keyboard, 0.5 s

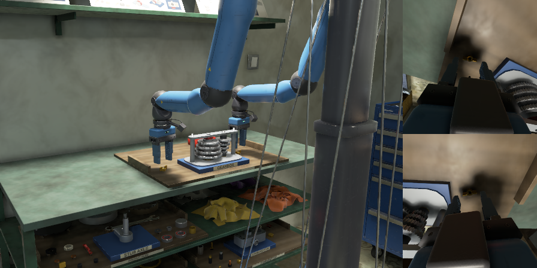R 168 424 1674, 0 100 0, 66 0 75, 49. L -142 423 1435, 1 100 0, 65 -1 76, 52. Base. Camera 483, 0 22 98, 100 -1 0

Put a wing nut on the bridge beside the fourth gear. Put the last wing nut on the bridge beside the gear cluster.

R> f24 q1 L> f24
